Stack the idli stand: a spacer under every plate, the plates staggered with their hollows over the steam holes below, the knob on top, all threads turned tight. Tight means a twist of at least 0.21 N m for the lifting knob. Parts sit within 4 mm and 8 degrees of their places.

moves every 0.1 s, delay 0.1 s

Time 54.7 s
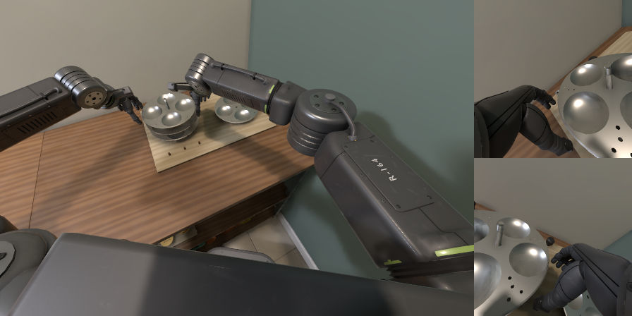C556 R462603375483599498487500599065t513500605i518578605m503577605r489578602l477579590e534556306 L412603365517598505530500405064t514499604i520422606m505423605r492466556l482467550e375556273

hold
hold
R502492498t499501500i500499500r500498500l500498501 L500491499t500494500i500504500m500506500
R504484499t500504500i500496500m500499500 L500483500500501501500t500489500i500510500m500511500
R514479500500503500500t500501500i500498500m500498500 L499475506500505502500t500489500i500510500m500512500
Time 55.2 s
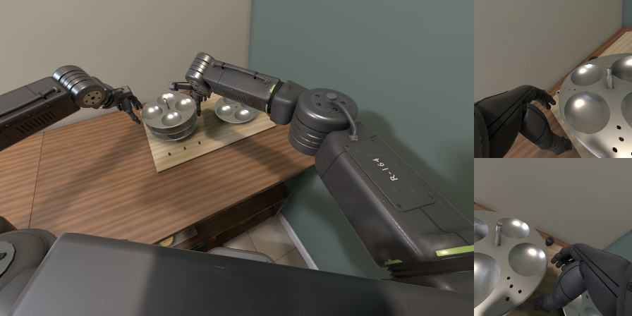C556 R463601375483599498487500599063t513501605i518576605m503577605r490577602l477578591e535555307 L411601365517598505530500404054t513494605i520426606m505428605r492466556l482467550e375556273

R527480502500508500500t500501500i500498500m500499500 L499474514501509503500t500491500i500509500m500505500
R543490504500514501500t500505500i500497500m500497500 L500481524500515505500t500497500i500504500m500504500
R555502506500519501500t500501500i500501500m500499500e541497503 L501491532500519506500t500497500i500503500
R563511506500521501500i500501500 L502502536500522507500t500497500i500503500m500503500r500500499
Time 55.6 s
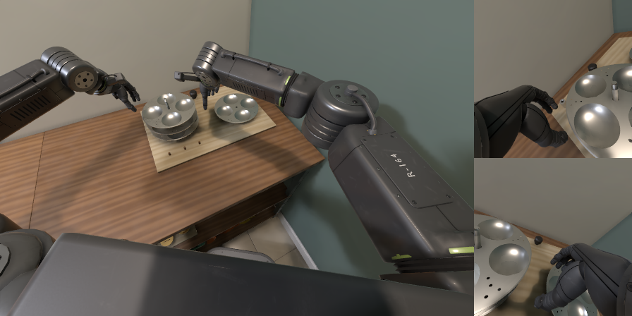C556 R472597377483599500497500600057t513504605i518574605m503575605r490576602l477577591e541553308 L411595370514599503518500402040t513487605i520434606m505434605r492466556l482467550e376556276

R565515506500523500500m500501500 L501510538501523508500t500499500i500501500m500501500r500501500
R566516506500523500500 L501518537501523508500e522507535
R566516506499523500500 L501525537501522508500
R566516506499523500500e532506496 L501529533501520507500
